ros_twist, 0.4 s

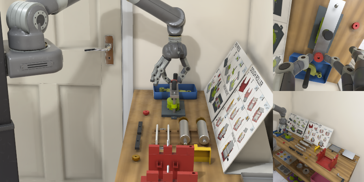R 731 111 928, 0 0 -100, -97 22 0, 28, tips 0 -27 176, 30 95 176, 0 24 178, -30 94 176. Base. Camera -260 -1647 1551, 39 86 -32, 91 -41 0

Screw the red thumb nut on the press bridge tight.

twist: {linear: {x: -0.002, y: -0.002, z: 0.012}, angular: {x: 0.00, y: 0.02, z: 2.09}}
gripper: {position: 0.032}
thumb: {thumb_x: 0.000, thumb_y: -0.003, thumb_z: 0.000}
index: {index_x: 0.000, index_y: 0.043, index_z: -0.023}
middle: {middle_x: 0.000, middle_y: 0.005, middle_z: 0.000}
ring: {ring_x: 0.000, ring_y: 0.043, ring_z: -0.024}
cmd_vel: {linear: {x: 0.000, y: 0.000}, angular: {z: 0.000}}
